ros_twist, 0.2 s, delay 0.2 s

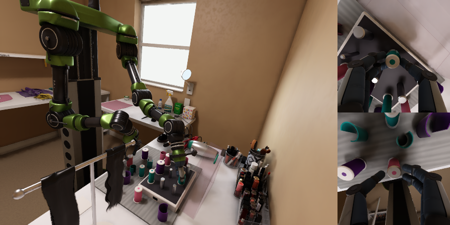R 383 -107 78, 0 0 -100, -26 -97 0, 37, tips 0 -28 145, 12 26 146, -12 26 146. L 686 -122 89, 19 14 -97, 50 -87 -3, 23, tips 0 20 145, 12 -24 147, -12 -16 146. Base. Camera 811 -703 593, -34 88 -32, 91 40 12

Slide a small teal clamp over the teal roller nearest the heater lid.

right_twist: {linear: {x: 0.001, y: 0.000, z: -0.006}, angular: {x: 0.00, y: 0.00, z: 0.00}}
right_gripper: {position: 0.024}
right_thumb: {thumb_x: 0.000, thumb_y: 0.008, thumb_z: 0.000}
right_index: {index_x: 0.000, index_y: -0.012, index_z: 0.000}
right_middle: {middle_x: 0.000, middle_y: -0.016, middle_z: 0.000}
left_twist: {linear: {x: 0.001, y: 0.005, z: 0.097}, angular: {x: 0.01, y: 0.00, z: -0.02}}
left_gripper: {position: 0.031}
left_thumb: {thumb_x: 0.000, thumb_y: 0.000, thumb_z: 0.000}
left_index: {index_x: 0.000, index_y: 0.005, index_z: 0.000}
left_middle: {middle_x: 0.000, middle_y: -0.007, middle_z: 0.000}
cmd_vel: {linear: {x: 0.000, y: 0.000}, angular: {z: 0.00}}
